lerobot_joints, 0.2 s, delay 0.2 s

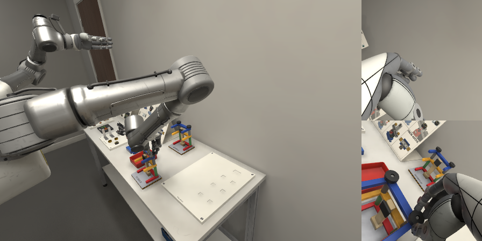R joints 87 51 -124 130 14 -60 120, 526 -113 167, 0 0 -100, 98 21 0, 18, tips 16 32 134, 26 69 135, 6 65 134, -11 46 60. L joints 72 65 -19 130 -132 86 -32, 582 131 694, 66 -75 -11, -74 -67 12, 104, tips 9 10 133, 25 -112 135, 7 -113 135, -11 -113 131. Torso joints 889. Base. Camera 8 -705 684, 72 55 -42, 57 -81 -9
{"right_j1.pos": 86.9, "right_j2.pos": 51.2, "right_j3.pos": -124.1, "right_j4.pos": 130.3, "right_j5.pos": 14.0, "right_j6.pos": -60.2, "right_j7.pos": 120.2, "right_grip.pos": 17, "right_thumb_x.pos": 15.6, "right_thumb_y.pos": 32.5, "right_thumb_z.pos": 133.7, "right_index_x.pos": 26.1, "right_index_y.pos": 68.6, "right_index_z.pos": 134.7, "right_middle_x.pos": 6.3, "right_middle_y.pos": 64.7, "right_middle_z.pos": 133.9, "right_ring_x.pos": -10.6, "right_ring_y.pos": 46.5, "right_ring_z.pos": 60.4, "left_j1.pos": 72.3, "left_j2.pos": 65.1, "left_j3.pos": -19.3, "left_j4.pos": 129.8, "left_j5.pos": -132.0, "left_j6.pos": 85.8, "left_j7.pos": -32.3, "left_grip.pos": 100, "left_thumb_x.pos": 8.8, "left_thumb_y.pos": 9.9, "left_thumb_z.pos": 133.1, "left_index_x.pos": 24.9, "left_index_y.pos": -112.5, "left_index_z.pos": 134.8, "left_middle_x.pos": 6.5, "left_middle_y.pos": -112.5, "left_middle_z.pos": 135.3, "left_ring_x.pos": -11.4, "left_ring_y.pos": -113.3, "left_ring_z.pos": 131.3, "t1.pos": 888.9, "forward.pos": 0.0, "left.pos": 0.0, "turn_left.pos": 0.0}

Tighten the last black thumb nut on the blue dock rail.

{"right_j1.pos": 87.0, "right_j2.pos": 50.9, "right_j3.pos": -123.8, "right_j4.pos": 130.5, "right_j5.pos": 14.5, "right_j6.pos": -60.7, "right_j7.pos": 120.6, "right_grip.pos": 19, "right_thumb_x.pos": 15.6, "right_thumb_y.pos": 31.5, "right_thumb_z.pos": 133.7, "right_index_x.pos": 25.8, "right_index_y.pos": 69.7, "right_index_z.pos": 134.8, "right_middle_x.pos": 5.5, "right_middle_y.pos": 66.3, "right_middle_z.pos": 134.1, "right_ring_x.pos": -10.6, "right_ring_y.pos": 46.6, "right_ring_z.pos": 60.4, "left_j1.pos": 72.3, "left_j2.pos": 65.2, "left_j3.pos": -19.3, "left_j4.pos": 129.8, "left_j5.pos": -132.0, "left_j6.pos": 85.8, "left_j7.pos": -32.3, "left_grip.pos": 100, "left_thumb_x.pos": 8.8, "left_thumb_y.pos": 9.9, "left_thumb_z.pos": 133.1, "left_index_x.pos": 24.9, "left_index_y.pos": -112.5, "left_index_z.pos": 134.8, "left_middle_x.pos": 6.5, "left_middle_y.pos": -112.5, "left_middle_z.pos": 135.3, "left_ring_x.pos": -11.4, "left_ring_y.pos": -113.3, "left_ring_z.pos": 131.3, "t1.pos": 888.9, "forward.pos": 0.0, "left.pos": 0.1, "turn_left.pos": 0.0}
